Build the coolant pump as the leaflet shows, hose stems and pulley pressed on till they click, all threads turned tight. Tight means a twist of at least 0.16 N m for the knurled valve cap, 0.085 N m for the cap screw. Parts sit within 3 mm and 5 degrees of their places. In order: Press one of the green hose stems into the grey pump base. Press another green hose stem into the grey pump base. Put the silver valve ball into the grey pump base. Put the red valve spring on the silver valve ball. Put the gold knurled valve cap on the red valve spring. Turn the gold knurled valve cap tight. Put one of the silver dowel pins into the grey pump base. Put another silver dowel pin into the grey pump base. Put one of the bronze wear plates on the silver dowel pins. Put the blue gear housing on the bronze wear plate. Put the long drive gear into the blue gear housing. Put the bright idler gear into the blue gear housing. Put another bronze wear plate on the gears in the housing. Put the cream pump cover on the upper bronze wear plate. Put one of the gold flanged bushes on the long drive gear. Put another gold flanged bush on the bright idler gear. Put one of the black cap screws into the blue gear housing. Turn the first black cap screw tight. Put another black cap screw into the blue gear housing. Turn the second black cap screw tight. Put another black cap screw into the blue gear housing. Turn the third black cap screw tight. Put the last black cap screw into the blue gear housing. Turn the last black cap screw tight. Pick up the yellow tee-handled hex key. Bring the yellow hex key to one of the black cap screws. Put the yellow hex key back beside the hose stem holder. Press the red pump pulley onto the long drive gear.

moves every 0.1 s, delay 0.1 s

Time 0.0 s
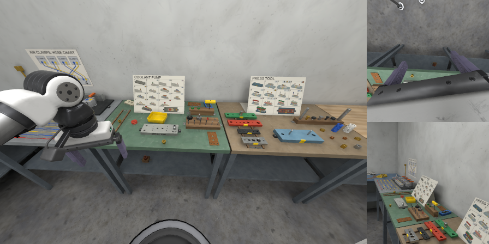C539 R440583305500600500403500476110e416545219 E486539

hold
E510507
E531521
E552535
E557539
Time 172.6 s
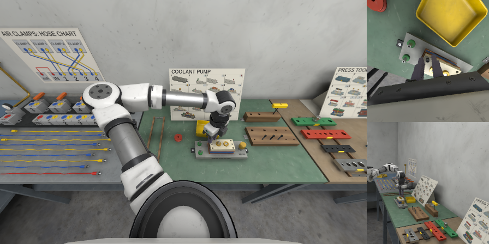C549 R535625330500600500570500571019e446554316 E500549

R500500500500514500500
R500500500500544500500e498512502
R500500501500557500500
R500500501500560500500
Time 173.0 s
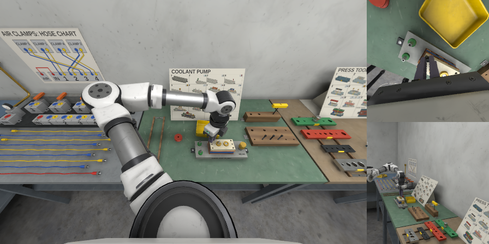C549 R535625330500600500580500560009e446555316 E500549

R500500501501560500500
R500500501501560499500
R500500500500560499500e498514501
R500500500500560500500
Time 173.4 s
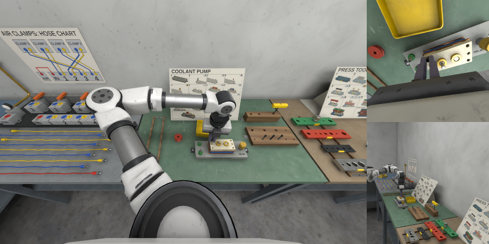C549 R535625330500600500594500465009e445561317 E500549

R500500500500560500500
R500500500500560500500
R500500500500559500500
R500500500500559500500e498512501
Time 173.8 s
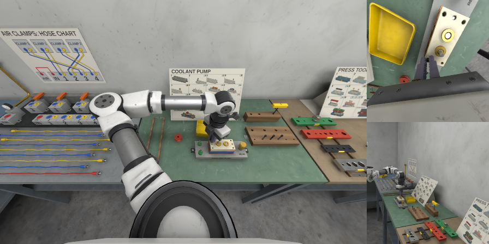C549 R535625330500600500532500405009e445565317 E500549

R500500500500560500500
R500500500500560500500
R500500500500560500500
R500500500500560500500
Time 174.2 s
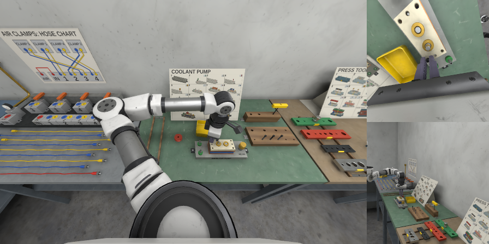C549 R535625330501600500446500416009e444569318 E500549

R500500500500560500500e500511501
R500500500500560500500
R500500501500559500500
R500500501500559500500
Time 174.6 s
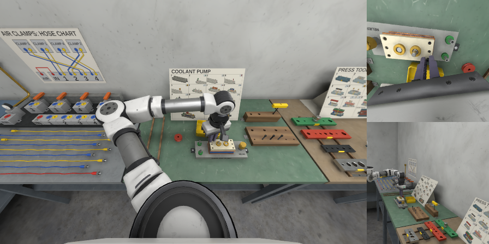C549 R535625330501600500402501478009e445572318 E500549

R500500501500560500500
R500500501500560500500
R500500501500560500500
R500500501500557500510e501507502
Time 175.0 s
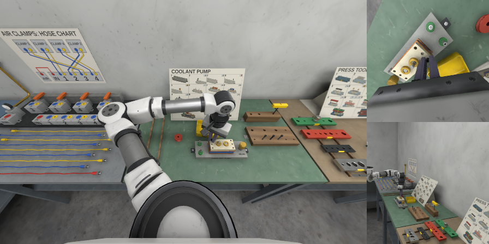C549 R535625330500600499429501570009e445574319 E500549

R500500501500541500500
R500500501500524500500
R500500501500511500500
hold
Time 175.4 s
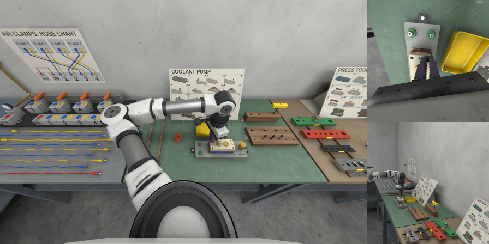C549 R535625330500600499473501596013e445576319 E500549

hold
hold
hold
R500500500500475500500
R500500500500450500500
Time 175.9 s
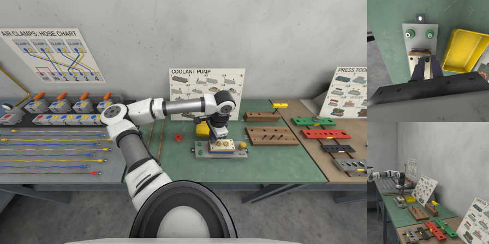C549 R535625331500600499462501593019e445576319 E500549

R500500500500441500500
R500500499500441500500
R500499499500440500500e499496499
R500499500500440500500
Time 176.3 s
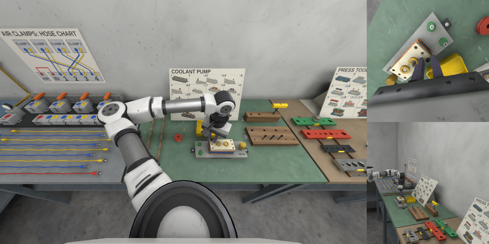C549 R535625330500600499408501540019e445573318 E500549

R499500501500440500500
R499500500500440500500
R500500500500440500500e499494499
R500500500500441500500
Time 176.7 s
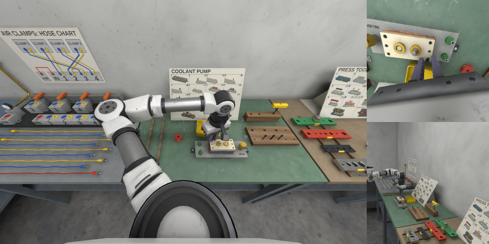C549 R535625330501600500417500444019e444570318 E500549

R500500500500441500500
R500500499500440500500
R501500499500440500500e501493500
R501500500500440500500
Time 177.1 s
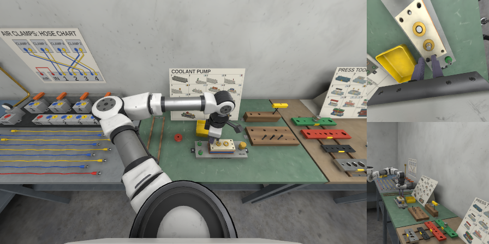C549 R535625330501600500491500400019e445567317 E500549

R500500500500440500500
R500500500500440500500
R500500500500441500500
R500500500500441500500e500493499
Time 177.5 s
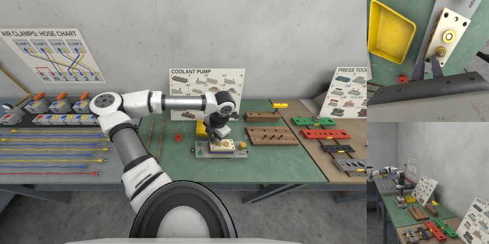C549 R535625330500600500564500423019e445563317 E500549

R500500500500440500500
R500500500500440500500
R500500500500440500500
R500500501500440500500
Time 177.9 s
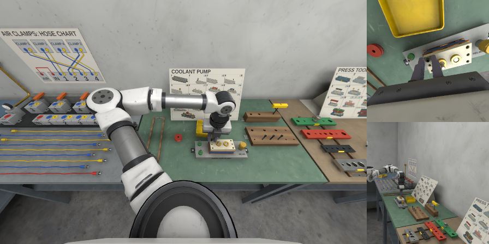C549 R535625330500600500599500513019e445558316 E500549

R500500501500440500500
R500500500500444500481e501490498
R501500500500459500500
R500500500500480500500
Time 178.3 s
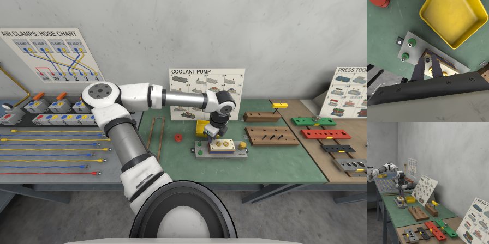C549 R535625330500600500566500575019e446554316 E500549

R500500500500514500500
R500500500500543500500
R500500500500557500500
R500500500500560500500e499516503
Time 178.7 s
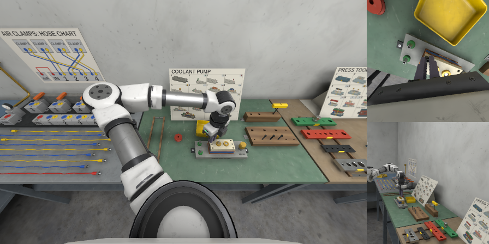C549 R535625330500600500586500552009e446555316 E500549

R500500500500560500500
R500500500500560500500
R500500500500560499500
R500500500500560499500
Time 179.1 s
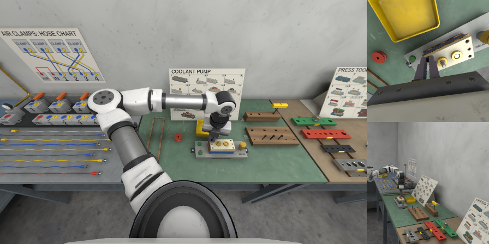C549 R535625330500600500594500465009e445560317 E500549

R500500500500560500500
R500500500500559500500
R500500500500559500500e498512501
R500500500500560500500
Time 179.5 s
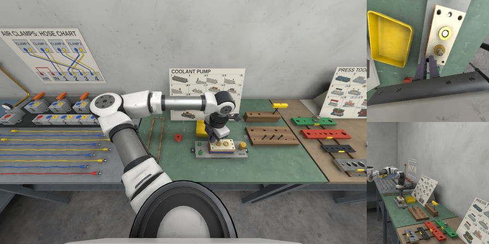C549 R535625330500600500522500402009e445566317 E500549

R500500500500560500500
R500500500500560500500
R500500500500560500500
R500500500500560500500
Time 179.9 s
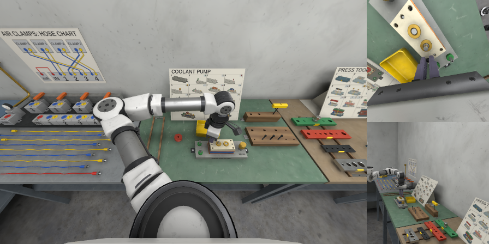C549 R535625330501600500437500422009e445569318 E500549

R500500501500559500500e500510501
R500500501500559500500
R500500501500560500500
R500500501500560500500
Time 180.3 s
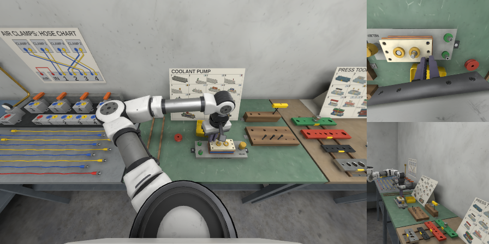C549 R535625330501600500400501500009e445572318 E500549

R500500501500560500500
R500500501500560500500e500510501
R500500501500559500500
R500500501500556500511
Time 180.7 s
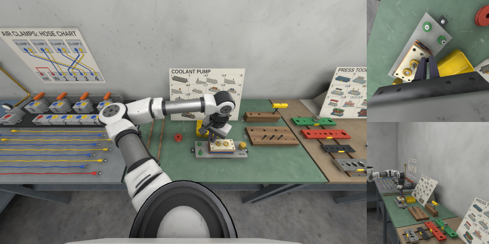C549 R535626330500600499429500571009e445575318 E500549

R500500501500542500500
R500500501500525500500
R500500501500511500500
hold
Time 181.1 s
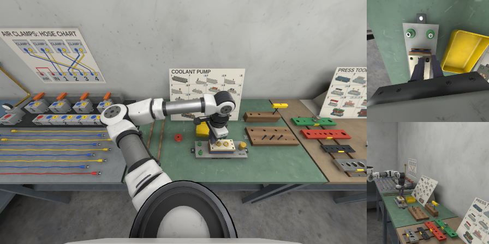C549 R535626331500600500476500597020e445576319 E500549

hold
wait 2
R500500500500475500500
R500499500500450500500
R500499500500441500500
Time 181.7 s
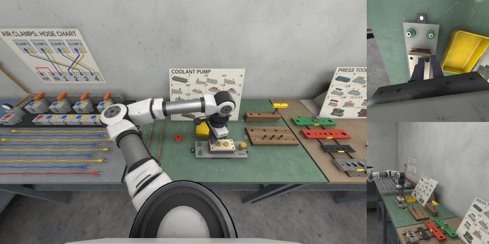C549 R535626331500600499453500588020e445575319 E500549

R500500500500441500500e498497499
R500500500500440500500
R500499500500440500500
R500499499500440500500
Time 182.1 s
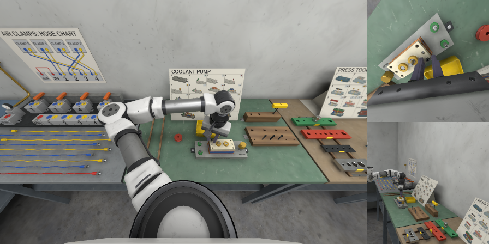C549 R535625331500600499404500530020e445573318 E500549

R500500499500440500500
R500500500500440500500e498497499
R500500500500441500500
R500500500500441500500
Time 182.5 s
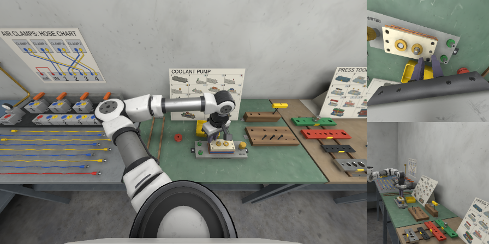C549 R535625330501600500424500435020e445570318 E500549

R500500500500440500500
R500500500500440500500
R500500500500440500500
R500500500500440500500
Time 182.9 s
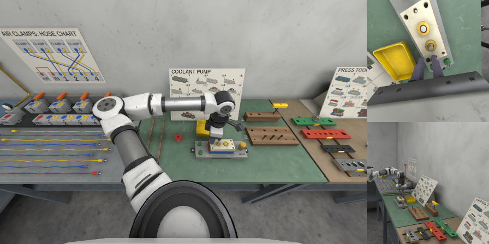C549 R535625330500600500502500400020e445566317 E500549

R500500500500440500500
R500500500500441500500e500493499
R500500500500441500500
R500500500500440500500
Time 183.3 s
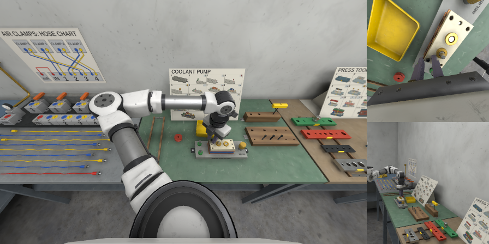C549 R535625330500600500572500431020e445563317 E500549

R500500500500440500500
R501500500500440500500
R500500500500440500500e503491499
R500500500500440500500
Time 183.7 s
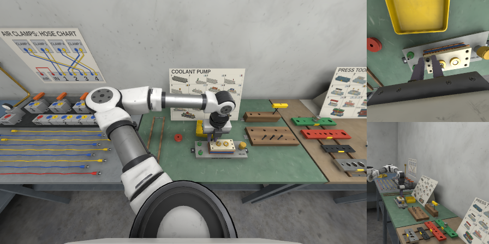C549 R535625330500600500597500524020e446557316 E500549

R500500500500443500481
R500500500500459500500
R500500500500480500500
R500500500500514500500
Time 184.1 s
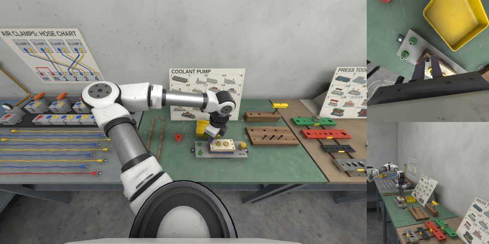C549 R535625330500600500561500579010e446553316 E500549

R500500501500544500500
R500500501500557500500e498515503
R500500501500559500500
R500500500500560500500
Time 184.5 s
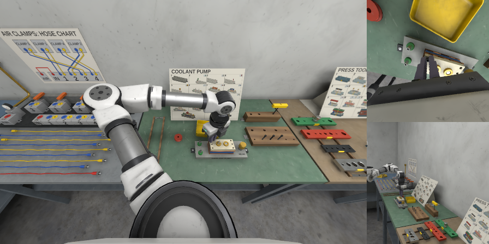C549 R535625330500600500595500531008e445558317 E500549

R500500500500560500500
R500500500500560500500
R500500500500560500500e497513501
R500500500500560499500
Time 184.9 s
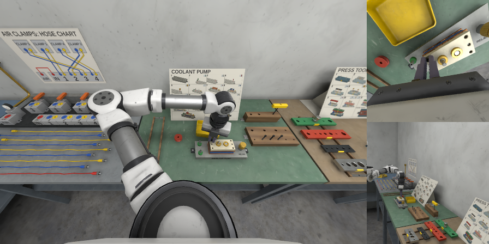C549 R535625330500600500589500455008e445561317 E500549

R500500500500560499500
R500500500500560500500
R500500500500559500500
R500500500500559500500
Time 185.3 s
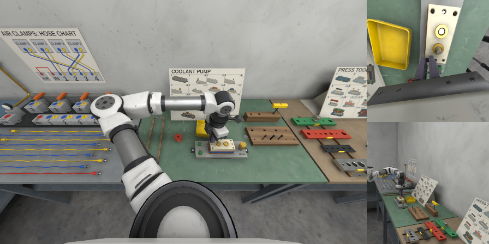C549 R535625330501600500510500400008e444566317 E500549

R500500500500560500500
R500500500500560500500e499511501
R500500500500560500500
R500500500500560499500
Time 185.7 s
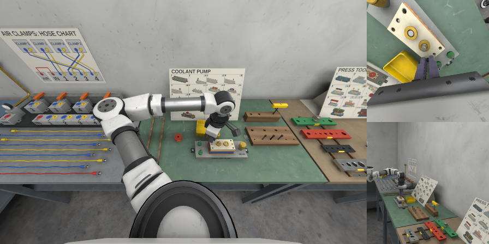C549 R535625330501600500437500422008e444569318 E500549

R500500500500560499500
R500500501500559500500
R500500501500559500500
R500500501500560500500e500508501
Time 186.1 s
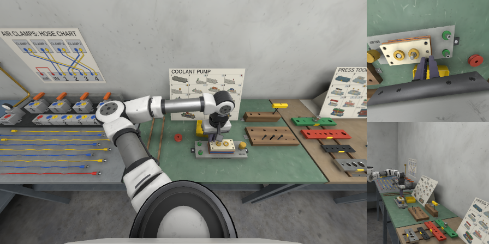C549 R535625330501600499401501511008e445573318 E500549

R500500501501560500500
R500500501501560500500
R500500501500557500511
R500500501500541500500
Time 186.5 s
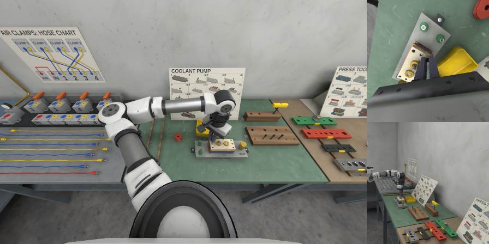C549 R535625330500600499446501584008e445575319 E500549

R500500501501524500500
R500500500501511500500
hold
hold
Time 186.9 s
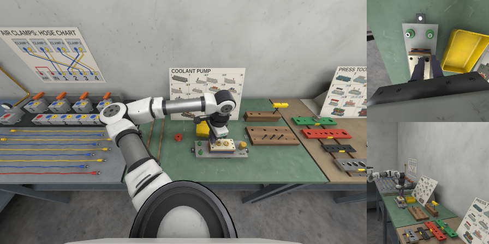C549 R535625330500600500476500597019e445575319 E500549

hold
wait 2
R500500500499477500500
R500500500499453500500e499500500
R500500500500444500500
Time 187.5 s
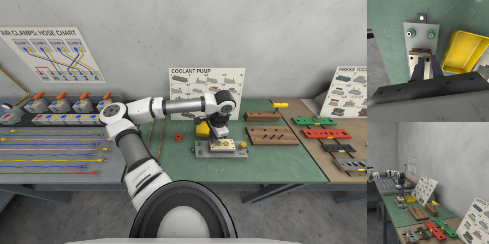C549 R535625330500600499454501589019e445575319 E500549

R500500500501443500500
R499500500500443500500
R500499500500443500500
R500499500500443500500
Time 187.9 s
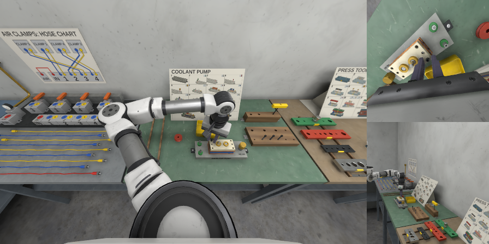C549 R535626330501600499406501534019e445574318 E500549

R500500500500443500500
R500500500500443500500
R500500500500444500500e498497499
R500500500500444500500
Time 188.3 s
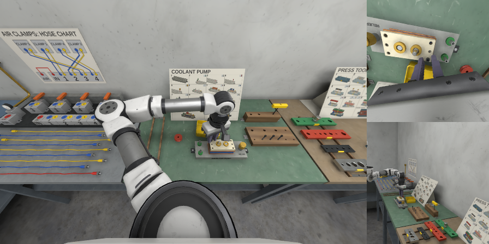C549 R535625330501600500412500452019e445570318 E500549

R500500500500443500500
R500500500500443500500
R500500499500443500500
R500500500500443500500
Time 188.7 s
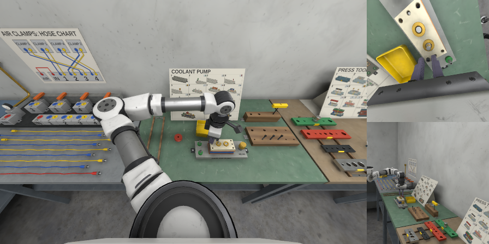C549 R535625330501600500488500401019e445566317 E500549

R501500500500443500500
R500500500500443500500e500493499
R500500500500443500500
R500500500500443500500
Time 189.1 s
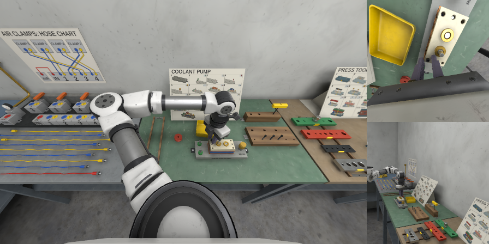C549 R535625330500600500567500426019e445563317 E500549

R500499500500444500500
R500500500500444500500e501492499
R500500500500446500481
R500500500500460500500
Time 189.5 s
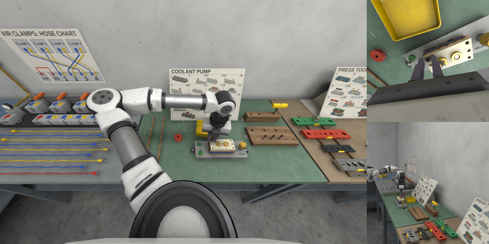C549 R535625330500600500600500500019e445559317 E500549

R500500500500480500500
R500500500500513500500
R500500500500541500500
R500500500500554500500
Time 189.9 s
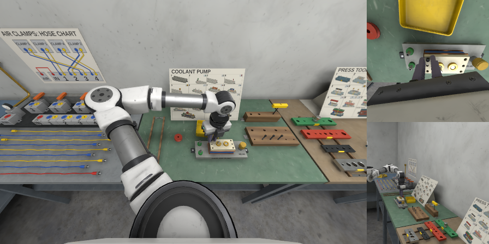C549 R535625330500600500599500517009e445558316 E500549

R500500500500557500500e499513502
R500500500500557500500
R500500500500557500500
R500500500500557500500
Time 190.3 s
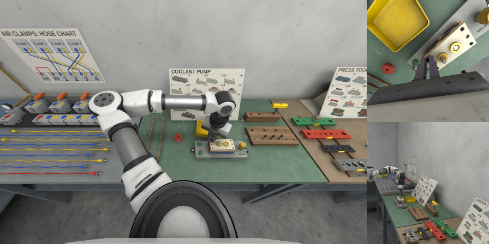C549 R535625330500600500573500431009e445564317 E500549

R500500500500557499500
R500500500500557499500
R500500500500557500500e499511501
R500500500500557500500
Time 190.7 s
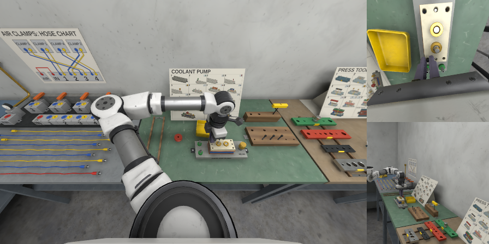C549 R535625330501600500507500400009e444566317 E500549

R500500500500557500500
R500500500500557500500
R500500501500557500500
R500500501500557500500
